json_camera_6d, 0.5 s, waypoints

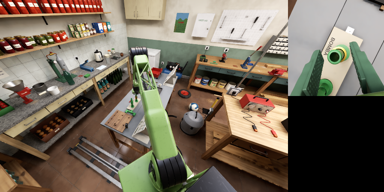R -113 -29 1357, -12 32 94, 97 -16 17, 44. Base. Camera 1041, 0 -74 -67
{"arm": {"position": [-0.113, -0.029, 1.357], "rotation": [-0.205, -0.934, 0.293, 0.972, -0.158, 0.175], "gripper": 0.044}, "base": [0.000, 0.000, 0.000]}

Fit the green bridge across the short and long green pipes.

{"arm": {"position": [-0.113, -0.031, 1.270], "rotation": [-0.376, -0.890, 0.257, 0.911, -0.304, 0.279], "gripper": 0.063}, "base": [0.000, 0.000, 0.000]}
